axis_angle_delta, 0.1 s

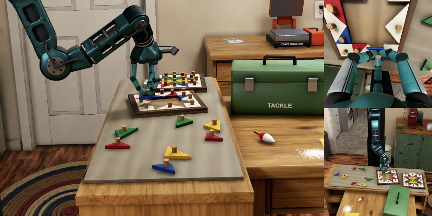R 436 137 974, 0 0 -100, -33 -94 0, 8, tips 0 -12 152, 11 6 152, -11 6 152. Base. Camera 524 -1511 1407, -3 96 -29, 100 2 -3

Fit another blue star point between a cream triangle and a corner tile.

position: -0.1 0.1 -1.5; rotation: -0.02 0.04 -1.00 1.4; gripper: 0.0; thumb: 0.0 0.6 -0.3; index: -0.7 -0.4 -0.4; middle: 0.7 -0.4 -0.4
base: 0.0 0.0 0.0
